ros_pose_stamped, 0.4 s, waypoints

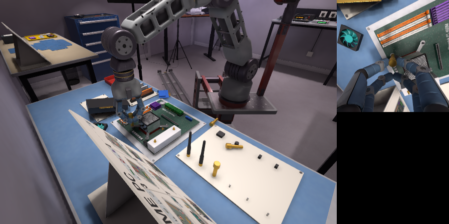R 687 -506 76, 1 0 -100, -38 93 0, 12, tips 18 -14 147, 18 14 147, -18 7 144, -18 -6 144. Base. Camera 1159 -365 439, -81 -1 -59, -1 100 -1
pose: {position: {x: 0.6873, y: -0.5063, z: 0.0761}, orientation: {x: -0.192, y: 0.981, z: 0.000, w: 0.004}}
gripper: {position: 0.0117}
thumb: {thumb_x: 0.0182, thumb_y: -0.0138, thumb_z: 0.1467}
index: {index_x: 0.0184, index_y: 0.0139, index_z: 0.1470}
middle: {middle_x: -0.0184, middle_y: 0.0067, middle_z: 0.1437}
ring: {ring_x: -0.0184, ring_y: -0.0063, ring_z: 0.1438}
base: {forward: 0.0000, left: 0.0000, turn_left: 0.000}

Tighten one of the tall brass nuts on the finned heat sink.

pose: {position: {x: 0.6880, y: -0.5157, z: 0.0759}, orientation: {x: 0.071, y: 0.997, z: 0.003, w: 0.002}}
gripper: {position: 0.0000}
thumb: {thumb_x: 0.0182, thumb_y: 0.0045, thumb_z: 0.1381}
index: {index_x: 0.0184, index_y: -0.0146, index_z: 0.1329}
middle: {middle_x: -0.0184, middle_y: -0.0103, middle_z: 0.1351}
ring: {ring_x: -0.0184, ring_y: 0.0107, ring_z: 0.1342}
base: {forward: 0.0002, left: -0.0001, turn_left: 0.000}
